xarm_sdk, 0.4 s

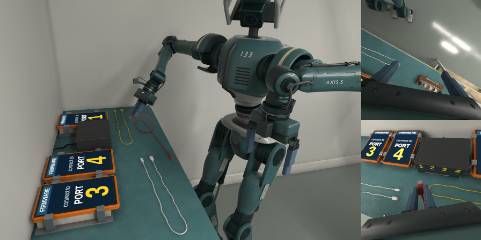R 397 -328 164, 64 8 -77, 11 -99 -2, 15. L 362 391 297, 0 0 -100, 0 100 0, 110. Base. Camera 900 748 666, -53 -74 -41, -82 57 4
right.set_servo_cartesian([396.9, -328.1, 164.1, -178.8, -39.8, 5.4])
right.set_gripper_position(114)
left.set_servo_cartesian([362.3, 391.0, 297.2, 180.0, 0.0, -179.9])
left.set_gripper_position(850)
base.move(0.0, 0.0, 0.0)

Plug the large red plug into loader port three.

right.set_servo_cartesian([418.6, -386.3, 188.4, -179.3, -39.8, -15.9])
right.set_gripper_position(3)
left.set_servo_cartesian([362.3, 391.0, 297.1, 180.0, 0.0, -179.9])
base.move(-0.1, -0.1, 0.0)
